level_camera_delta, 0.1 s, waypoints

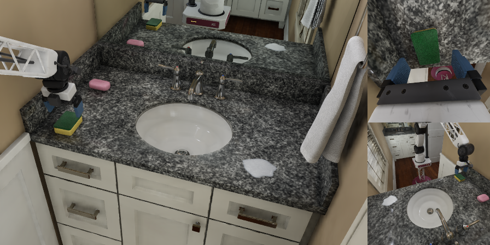R -366 731 984, 4 99 16, 97 -1 -23, 94. Camera 1730, 3 62 79, 100 -5 0

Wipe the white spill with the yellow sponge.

R499503501500500500500
